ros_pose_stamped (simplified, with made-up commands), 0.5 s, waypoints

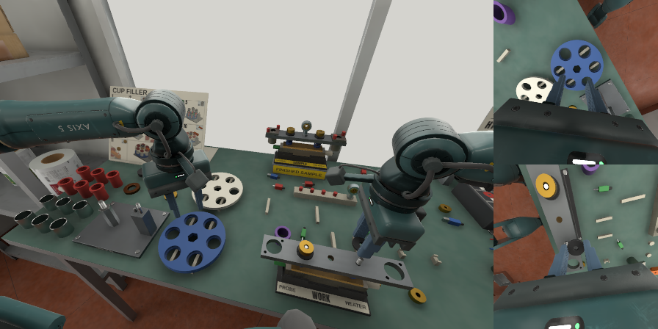R 363 -150 146, 0 1 -100, 100 0 0, 30. L 360 203 159, 0 0 -100, -63 78 0, 38. Base. Camera 114 19 482, 78 17 -60, 22 -98 0
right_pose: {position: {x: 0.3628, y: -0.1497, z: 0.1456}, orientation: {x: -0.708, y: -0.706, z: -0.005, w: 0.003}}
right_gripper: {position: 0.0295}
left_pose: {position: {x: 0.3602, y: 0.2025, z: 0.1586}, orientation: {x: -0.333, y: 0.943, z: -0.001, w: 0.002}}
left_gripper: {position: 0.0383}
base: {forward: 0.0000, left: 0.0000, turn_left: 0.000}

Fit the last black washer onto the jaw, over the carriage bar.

right_pose: {position: {x: 0.3416, y: -0.1489, z: 0.1409}, orientation: {x: -0.708, y: -0.706, z: -0.005, w: 0.002}}
right_gripper: {position: 0.0002}
left_pose: {position: {x: 0.3603, y: 0.2023, z: 0.1588}, orientation: {x: -0.333, y: 0.943, z: -0.001, w: 0.002}}
base: {forward: 0.0001, left: 0.0002, turn_left: -0.001}
